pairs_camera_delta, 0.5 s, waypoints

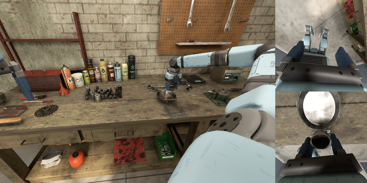R 238 -31 794, -1 88 48, 97 -11 21, 54. L -263 22 199, 0 87 49, 63 -38 68, 94. Camera 499, 0 -87 -49

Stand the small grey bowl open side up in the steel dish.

R: position x=-8 y=+2 z=+66 rotation rx=+0.4 ry=+0.0 rz=-0.1 grip=-5 | L: position x=+0 y=+0 z=+0
